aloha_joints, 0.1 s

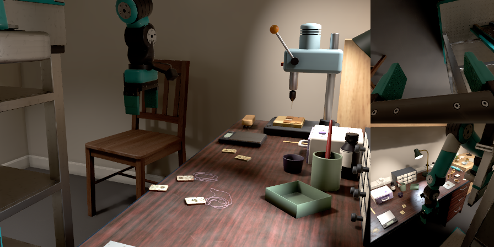R joints -81 54 110 0 16 81, 295 321 121, 0 0 -100, 0 -100 0, 94. Torso joints 768. Camera 792 -555 309, -38 90 -23, 92 39 0
[-1.418, 0.936, 1.919, 0.000, 0.287, 1.418, 1.00, 0.768]

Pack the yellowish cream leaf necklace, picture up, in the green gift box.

[-1.408, 0.933, 1.936, 0.000, 0.272, 1.399, 0.97, 0.768]
